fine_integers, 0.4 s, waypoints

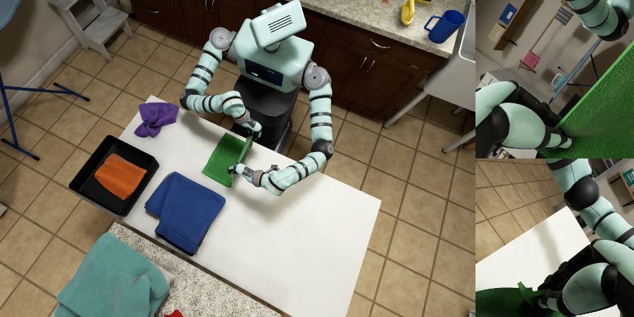R 433 89 993, 14 2 -99, -9 100 0, 0, tips 13 33 105, 18 42 105, 3 40 104. L 614 86 994, 9 -55 -83, 0 83 -56, 0, tips 13 -34 106, 18 -45 106, 4 -43 106. Base. Camera 926 254 2014, -34 -16 -93, -45 89 1
43268,8935,99333,-1356,30006,142,0,1254,3291,10507,1828,4168,10538,311,3973,10393,61357,8570,99406,-397,29244,-8884,0,1317,-3377,10598,1846,-4497,10634,392,-4342,10582,0,0,0

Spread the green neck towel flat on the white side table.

43320,10105,98629,-1311,29965,70,0,1890,7251,7957,1422,1564,8898,469,2916,9761,61371,9674,98717,-408,29346,-8701,27,1920,-7874,7874,1392,-1493,8896,428,-2962,9727,0,-12,1
